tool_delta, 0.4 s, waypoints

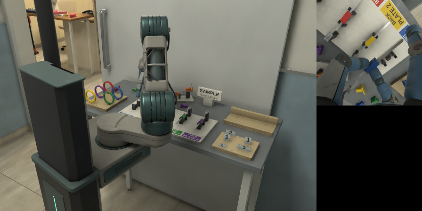R -36 552 1281, 1 100 0, -86 1 52, 6, tips 0 -13 156, 98 0 155, 0 12 157, -98 0 156. Base. Camera 682, 0 45 89, 100 -1 0

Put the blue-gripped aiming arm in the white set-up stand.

R517559537499500500494t500522486i500500500m500467474r500500500 B500500500
